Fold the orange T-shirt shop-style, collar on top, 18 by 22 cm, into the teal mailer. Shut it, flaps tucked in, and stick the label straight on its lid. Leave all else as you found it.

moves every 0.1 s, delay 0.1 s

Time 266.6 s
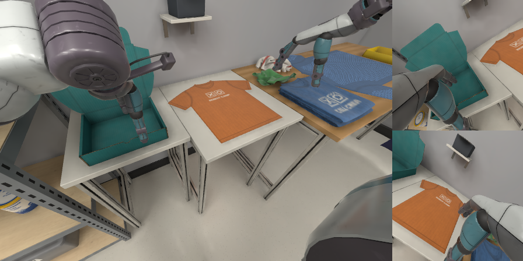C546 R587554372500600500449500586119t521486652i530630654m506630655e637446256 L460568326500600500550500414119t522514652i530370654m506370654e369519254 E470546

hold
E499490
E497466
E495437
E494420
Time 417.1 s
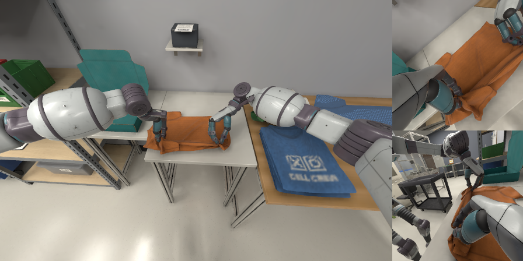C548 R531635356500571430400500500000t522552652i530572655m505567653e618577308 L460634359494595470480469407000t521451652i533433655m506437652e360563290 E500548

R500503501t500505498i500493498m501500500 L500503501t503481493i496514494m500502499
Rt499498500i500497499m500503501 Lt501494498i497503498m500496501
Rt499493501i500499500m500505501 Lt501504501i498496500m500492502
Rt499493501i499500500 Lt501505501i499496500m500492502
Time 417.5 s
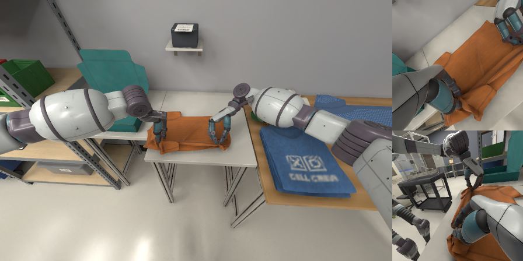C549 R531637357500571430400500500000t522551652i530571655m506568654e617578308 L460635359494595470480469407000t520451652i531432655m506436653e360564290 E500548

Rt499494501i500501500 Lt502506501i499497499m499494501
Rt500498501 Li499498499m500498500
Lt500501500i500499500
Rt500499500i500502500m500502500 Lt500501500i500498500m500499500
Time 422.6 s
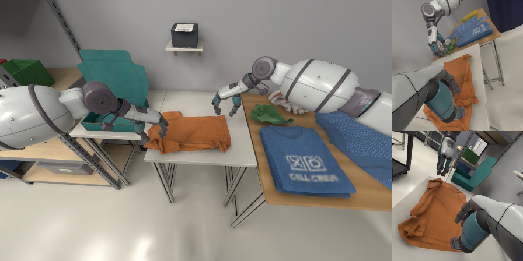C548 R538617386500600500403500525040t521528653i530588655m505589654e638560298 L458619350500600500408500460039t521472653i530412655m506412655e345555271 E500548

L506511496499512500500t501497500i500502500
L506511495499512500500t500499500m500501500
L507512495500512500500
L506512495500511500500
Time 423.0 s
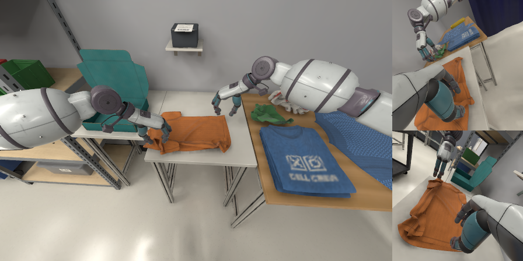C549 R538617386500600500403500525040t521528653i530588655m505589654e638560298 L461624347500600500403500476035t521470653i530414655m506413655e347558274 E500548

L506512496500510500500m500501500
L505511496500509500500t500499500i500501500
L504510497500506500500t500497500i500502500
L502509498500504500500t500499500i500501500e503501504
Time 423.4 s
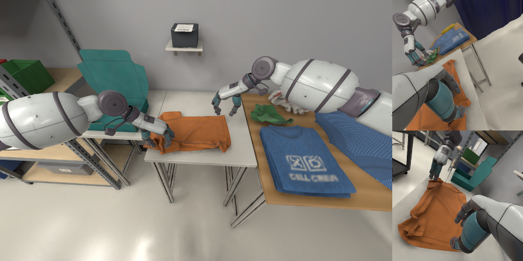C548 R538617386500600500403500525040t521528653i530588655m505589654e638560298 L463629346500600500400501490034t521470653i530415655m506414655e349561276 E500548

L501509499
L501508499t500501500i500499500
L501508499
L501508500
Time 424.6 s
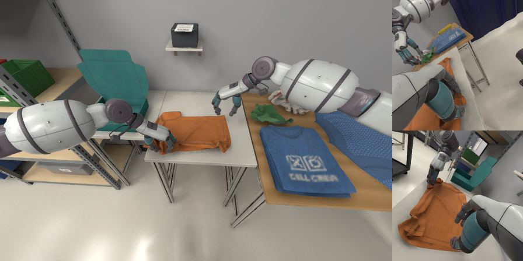C548 R538617386500600500403500525040t521528653i530588655m505589654e638560298 L464637345501600500400501492034t521469653i530415655m506414655e351564277 E500548

Lt500499500i500501500m500502500
Lt500497500i500502500m500501500
Lt500499500i500501500m500501500
Lt500497500i500503500m500503500
Lt500494499i500504499m500503499
Lt500499500i500501500m500501500
Lt500498500i500503500m500503500
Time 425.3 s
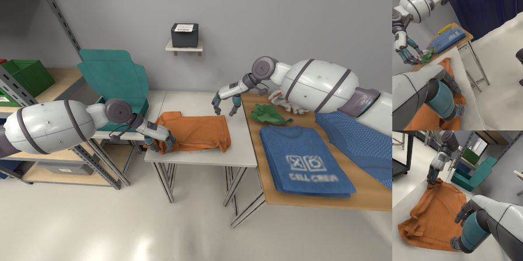C548 R538617386500600500403500525040t521528653i530588655m505589654e638560298 L464637345501600500400501492026t522465653i530418654m506418654e351564277 E500548

Lt500498500i500501500m500501500
Lt501489497i500507498m500504498
Lt500499500i500501500m500502500
Lt500498500i500502500m500501500
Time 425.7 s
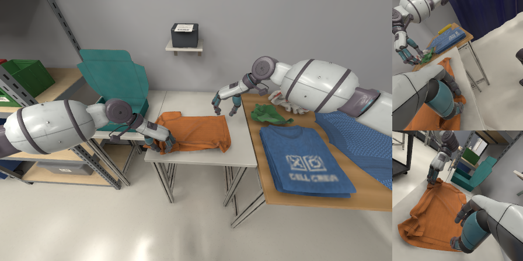C548 R538617386500600500403500525040t521528653i530588655m505589654e638560298 L464637345501600500400501492016t522458652i530423653m506421653e351564277 E500548

Lt500493498i500505499m500503500
Lt500502501i500500501m500501501
Lt500503501i500498501m500499501
Lt500499500i500501500m500501500
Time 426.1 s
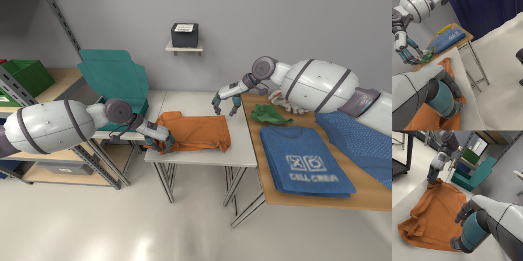C548 R538617386500600500403500525040t521528653i530588655m505589654e638560298 L464637345501600500400501492013t522457652i530424654m506422654e351564277 E500548

Lt500502501i500501500m500501500
Lt500499500
Lt500492498i500506499m500504499
Lt500499500i500501500m500503500
Lt500498500i500501500m500501500
Lt501492498i500505498m500503499
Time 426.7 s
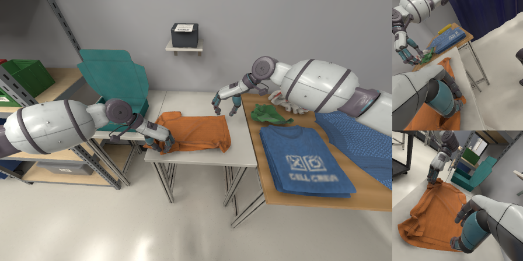C548 R538617386500600500403500525040t521528653i530588655m505589654e638560298 L464637345501600500400501492007t522454651i530428654m506426654e351564277 E500548

Lt500502501i500500501m500501500
Lt500497499i500502499m500502499
Lt501489496i500508497m500505498
Lt502478491i500515494m500509497
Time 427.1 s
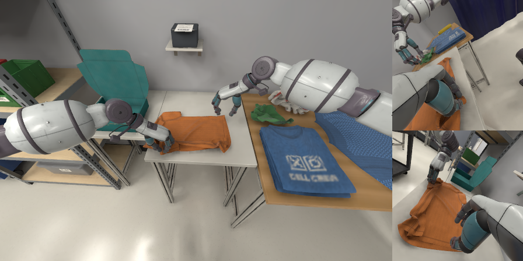C548 R538617386500600500403500525040t521528653i530588655m505589654e638560298 L464637345501600500400501492005t522453652i530429654m506427654e351564277 E500548

Lt502481492
hold
Lt503482493i499513495
Lm501504498
Lt503482493m501505498
Lt503482493i498514495
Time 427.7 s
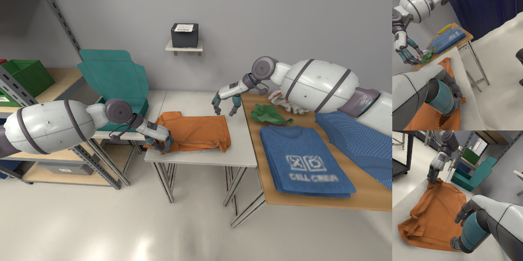C548 R538617386500600500403500525040t521528653i530588655m505589654e638560298 L464637345501600500400501492000t521447650i531432653m506432652e351564277 E500548

hold
Lt503481492
Li500515494m500506498
hold
Lt504480492
L500498501i499515494
L500496501
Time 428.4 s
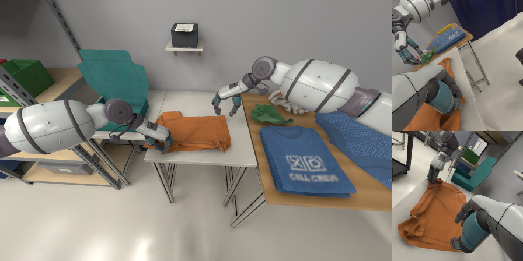C548 R538617386500600500403500525040t521528653i530588655m505589654e638560298 L464637345501600500400501492000t521448651i530433653m506433653e351564277 E500548

L500494502
L500493503m500506498
L500493505t504479492
L500495505
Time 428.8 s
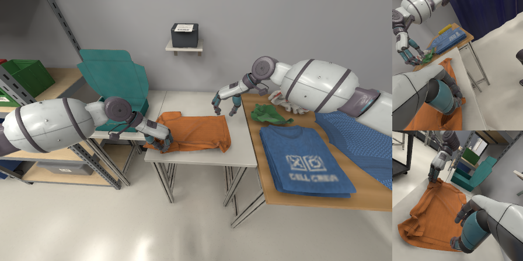C548 R538617386500600500403500525040t521528653i530588655m505589654e638560298 L464635346501600500400501492000t520448651i530433654m506433653e351564278 E500548

L500497505t504479491i499516493m501507497
L501498505t504479491
L501499507
L500499508
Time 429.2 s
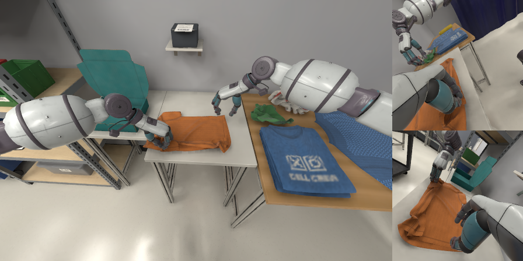C548 R538617386500600500403500525040t521528653i530588655m505589654e638560298 L464633348501600500400501492000t520447651i531433654m506433653e352563279 E500548

L500499507
L500500506
L501501505
L501502505
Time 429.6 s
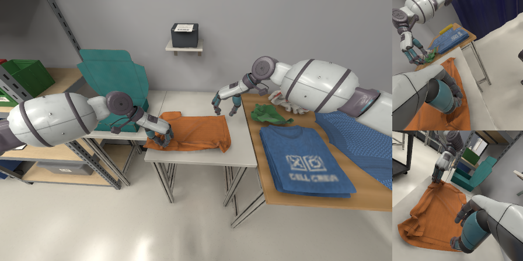C548 R538617386500600500403500525040t521528653i530588655m505589654e638560298 L464633351501600500400501492000t520447651i531433654m506433653e353564280 E500548

L501504505
L500505504
L500504503e502498503
L500503502
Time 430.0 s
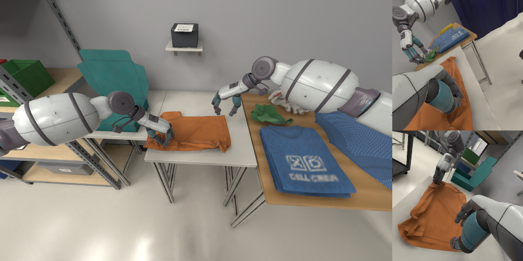C548 R538617386500600500403500525040t521528653i530588655m505589654e638560298 L465634353501600500400501492000t520447651i531433654m506433653e354565281 E500548

hold
hold
hold
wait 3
Li498516494
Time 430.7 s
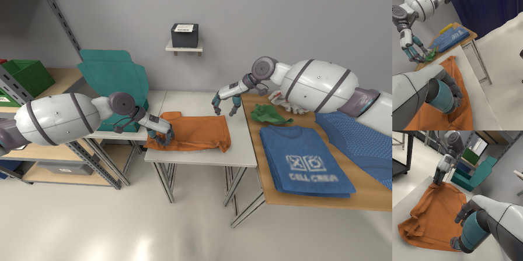C548 R538617386500600500403500525040t521528653i530588655m505589654e638560298 L465635354501600500400501492000t520447651i530433654m506433653e354564282 E500548

Lt503486494i499511496m500505498
Lt502498499i499503499m500499500
Lt501507502i500497501m499496501
Lt501508502i500495501m500495501
Lt501508502
Lt500504501
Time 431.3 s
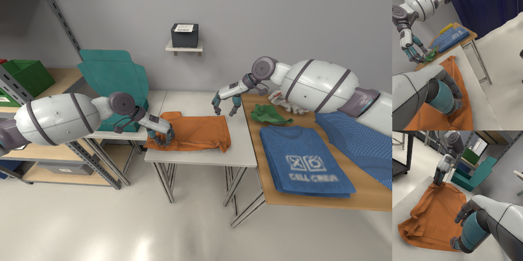C548 R538617386500600500403500525040t521528653i530588655m505589654e638560298 L465635353501600500400501492004t521454653i530430655m506429654e354564282 E500548

Lt500503500i500497500m500497500
hold
hold
hold
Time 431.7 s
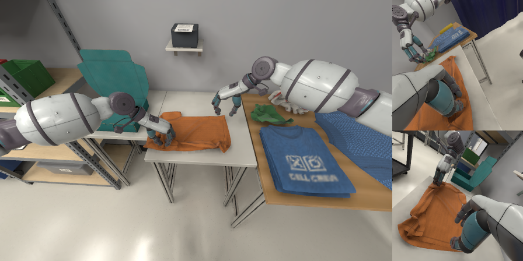C548 R538617386500600500403500525040t521528653i530588655m505589654e638560298 L465635353501600500400501492011t521458653i530426655m506426654e354564282 E500548

Lt500503500i500497500m500497500
L500501500
Lt500503500
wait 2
Lt500501500i500499500m500499500
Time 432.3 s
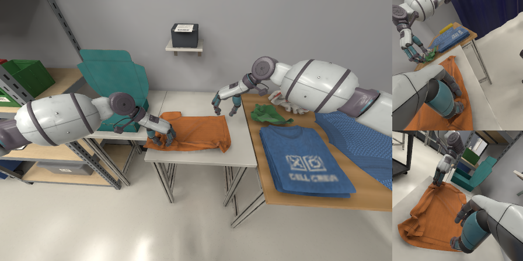C548 R538617386500600500403500525040t521528653i530588655m505589654e638560298 L465635353501600500400501492018t521461653i530423655m506423654e354565282 E500548

Lt500503500i500497500m500497500
hold
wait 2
L500498500t500502500i500497500m500497500
L500495501500499501500t501501500i500499500m500499500
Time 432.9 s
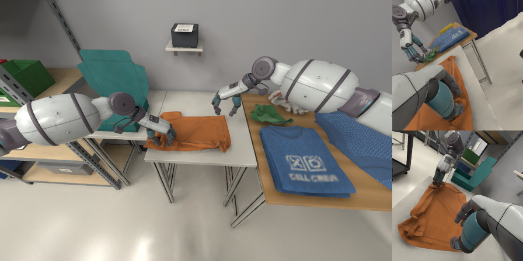C548 R538617386500600500403500525040t521528653i530588655m505589654e638560298 L465635353501600500400501492023t521464653i530420655m506420654e354565282 E500548

L500491502500498501500t501504500i500496500m500496500
L500489503500497500500t500501500i500499500m500499500
R500500500500501500500 L500487504500496499500t500504500i500496500m500496500
R500501501500502500500 L500486505500496500500t500501500i500499500m500499500
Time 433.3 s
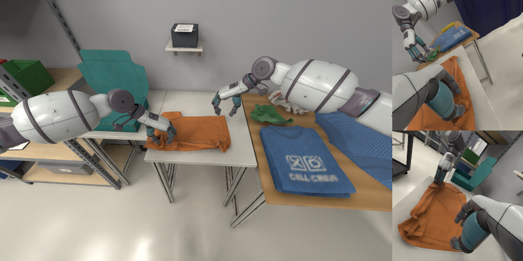C548 R538617386500600500403500525040t521528653i530588655m505589654e638560298 L464632354500600500401500489029t521467653i530417655m506417654e354563282 E500548

R500501501500504500500 L500486505500495500500t500504500i500496500m500496500
R500502502500505500500 L500488506500495500500t500501500i500499500m500499500
R500502502500506500500 L500491507500493500500t500504500i500496500m500496500
R499502502499508500500 L500492509500492500500t500501500i500499500m500499500
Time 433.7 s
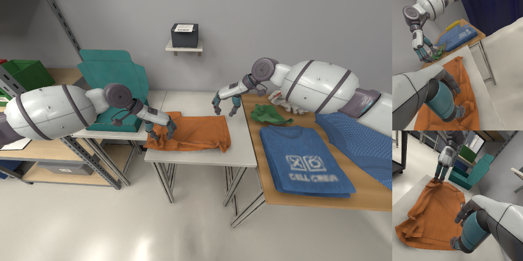C548 R538618387500600500405500531040t521528653i530588655m505589654e638560298 L464626357500600500402500482035t521470653i530414655m506414654e353561282 E500548

R499503503499510500500 L499492512500490500500t500504500i500497500m500497500
R500503504500511499500i500499500m500499500 L499492516500489500500t500501500i500499500m500499500
R500503504500512499500 L499492519500487501500t500503500i500497500m500498500e502493506
R500503504500513500500 L499493521500485501500t500501500i500499500m500499500e503492507
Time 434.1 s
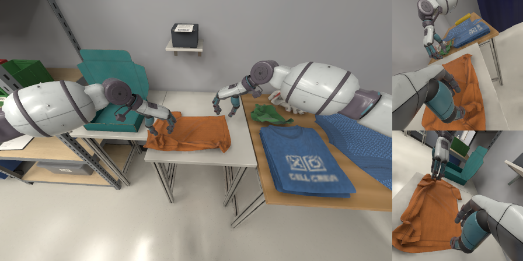C548 R538619388501600499410501544040t521528653i530588655m505588654e639559297 L464623362500600499405500468040t521472653i530411655m506411654e354560283 E500548

R499504504500514500500 L499493522500484501500t500503500i500498500m500498500
R499504505500514500500 L499494523500484501500t500501500m500499500
R499505505499515500500e500497501 L499495524500483501500t500502500i500498500m500498500
R500505506499515500500 L499495525500483501500m500499500
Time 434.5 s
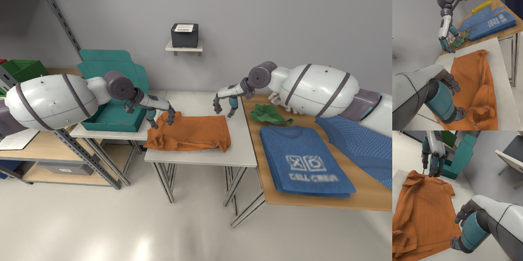C548 R538621390501600498421502561039t521528653i530588655m505588654e639559297 L464620371498600498415498447044t521474653i530409655m506409654e355558286 E500548

R500504506500516499500 L499495525500483501500t500502500m500498500
R499505505500516499500 L499496524500483501500m500499500
R499504505500516499500 L499498522500484501500t501502500i499499500m500499500
R499505505500516499500t500501500 L499499520500485502500m500499500e510497512
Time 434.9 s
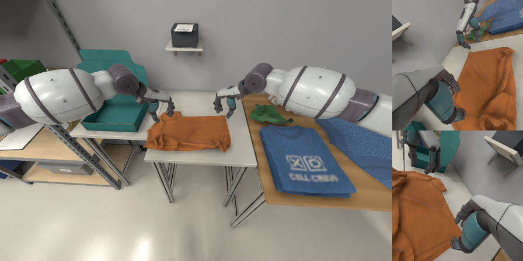C548 R538623392501600496437504578039t521528653i530588655m505588654e639558297 L463619382498600496431496428048t521476653i530408655m506408655e359557290 E500548

R499504505499516499500 L500500520499486502500e510497512
R500505505499516499500 L500501520499486501500i500499500e511500512
R501505506500516499500 L500503521499485501500e512502512
R499505505500515499500 L501505521499484501500e514502514
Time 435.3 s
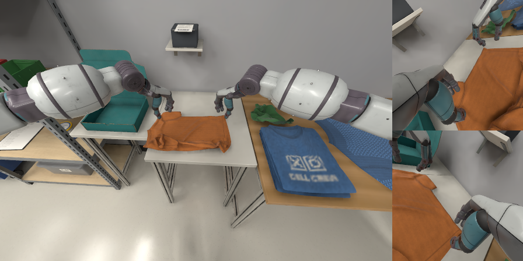C548 R538625394501600495457505590038t521529653i530588655m505588654e637560299 L463619390497600494447493415050t522477653i529407655m506407655e363557295 E500548

R499504505500514499500 L501505522499484501500
R500505504499513499500 L500507522499484501500
R500504504500512499500 L500507521498485501500
R499503504500511500500e493500506 L501508520498486501500
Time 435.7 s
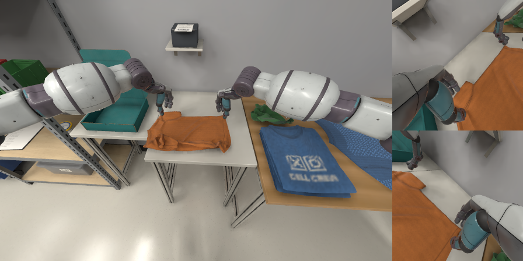C548 R538626396501600494476506597038t521529653i530588655m505588654e634561301 L463621399498600491468491406050t522477653i530407655m506407655e369558301 E500548

R499503503500510500500 L501507519499486502500
R500502503500509499500 L500506517499487502500
R500503502499508499500 L500506514499489501500
R500502502499506499500 L500505511499492500500
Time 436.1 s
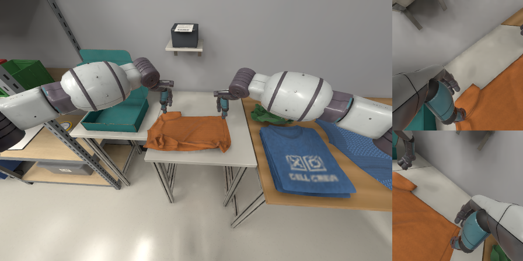C548 R537628397501600494490507599038t521529653i530588655m505588654e631562303 L463624406499599487487487402050t522477653i530407655m506407655e376560307 E500548

R500501502500504500500 L501504508500494500500
L500502506500496501500
R500500500500501500500
hold
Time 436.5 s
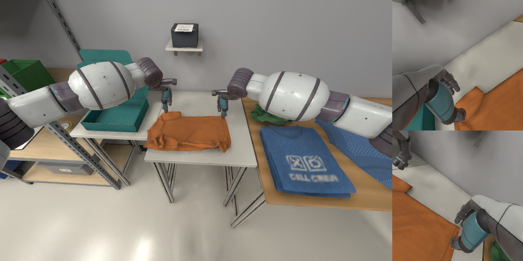C549 R538628398500600493495507600038t521529653i530588655m505588654e630563304 L464625410499599486495486401050t522477653i530407655m506407655e380561309 E500548

hold
hold
R500501500501500500500 L500502500t500498500i500502500m500501500
R500503500 L500503501500499500500t500494499i500505499m500502499
R500506500502501500500 L500506501t500498500i500503500m500503500e502499502
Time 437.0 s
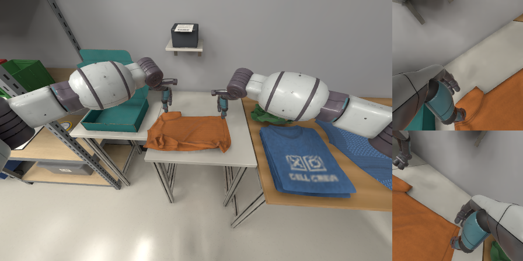C548 R538628398500600493496507600038t521529653i530588655m505588654e630563304 L464626410499599486495486401049t522477653i530407655m506407655e380561309 E500548

R499508501503501500500 L501507502500499500500t500496500i500503500m500502500
R499510500504501500500 L501509502500499500500t500501500i500501500m500500501
R500511500505502500500 L500511502t500498500i500502500m500503500
R500512500504502500500 L500511503500499500500t500498500i500503500m500502500
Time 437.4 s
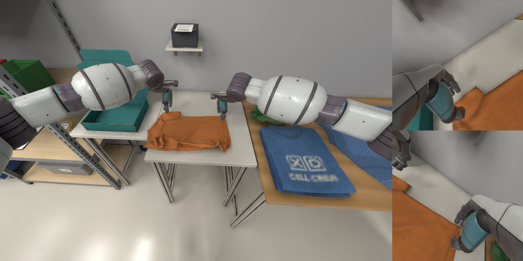C548 R537631398500600497497503600038t521529653i530588655m505588654e630565303 L464628410499599486497486401042t522473653i529411655m506409655e381561310 E500548

R500512501504501500500 L500510503500498500500t499500500i500501500
R499510501 L501509502t499498500i500501500m500503500
R500510500502501500500 L500509501t500496499i500504499
R500507500e500501500 L500508500t500500501i500501500m500501500
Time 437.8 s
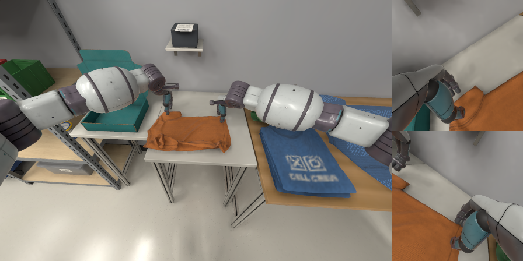C548 R537636399500600502499498600038t521529653i530588655m505588654e630569302 L464633411500599486499486401039t521472653i529413655m506412655e382563310 E500548

R500507500 L500508500t500499500i500501500m500501500
R500505501 L500507500t500495499i500503499m500502499
R500506500 L500506500t500499500i500499500m500501500
R500505500 L500505500
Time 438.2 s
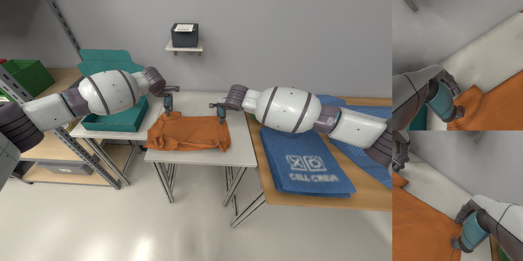C548 R537638399500600503500497600038t521529653i530588655m505588654e630569302 L464636411500599486499486401034t521469653i529416654m506414654e383565310 E500548

R500504500 L500505500t500503501
R500503500 L500504500m500499500
R500503500
Rt501500500
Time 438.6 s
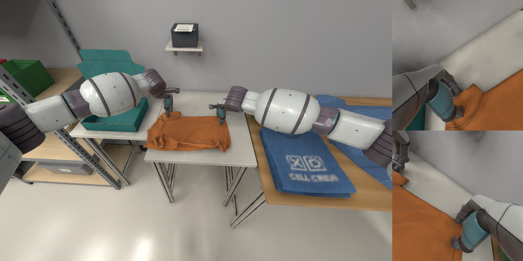C548 R537640399500600503500497600038t521529653i530588655m505588654e630570302 L464638411500599486499486401035t521470653i529414654m506414655e383566310 E500548

L500501500
R501503500
hold
Rt501501500i500498500m500499500 Lt500499500i500501500m500501500
Rt501503500 L500501500
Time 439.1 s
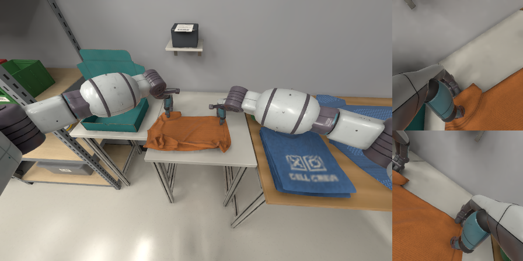C548 R537640399500600503500497600038t521529653i530587655m505588654e630570302 L464638411500599486499486401036t521470653i529414654m506413654e383566310 E500548

Rt501508499i500495499m500498500 L501503501t500498500m500502500
Rt501516497i500491498m500495499 L501504501t500497500m500501500
Rt502520495i499488497m501493498 L500503500t500493499i500503500m500502500
Rt501514497 L500503500t501491498i500505499m500503499
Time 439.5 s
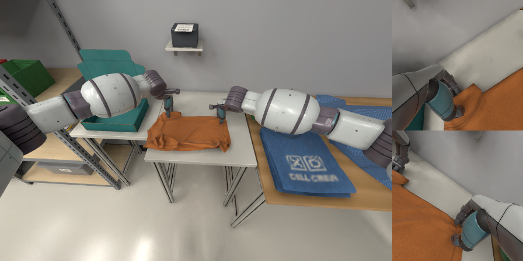C548 R537640399500600503500497600022t522540651i530580653m506584654e630570302 L464639412500599486499486401031t521468653i529416654m506415654e383566310 E500548

Rt500504500i500497500m500497500 Lt500494498
Rt499496502i500501501 Lt500498500i500502500
Rt499494502i500502501
Rt499494502i500503501m500500501 Lt500497500i500502500m500501500
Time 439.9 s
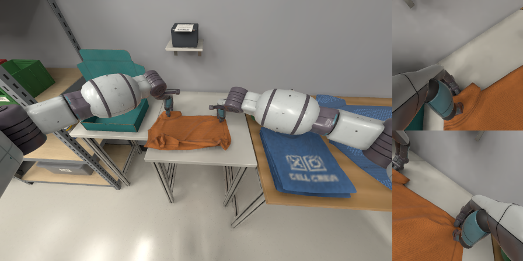C548 R537640399500600503500497600010t522547651i529575653m506580653e630570302 L464639412500599486499486401022t522461652i529420654m506418654e383567310 E500548

Rt499493502i500503502 Lt500494499i500504500m500503500
Rt499492502i500504502m500500501 Lt501491498i500506499m500504500
Rt500495502i500502501 Lt501490497i500507498m500505499
Rt500498501i501500500 Lt501490497i500507498m500505499
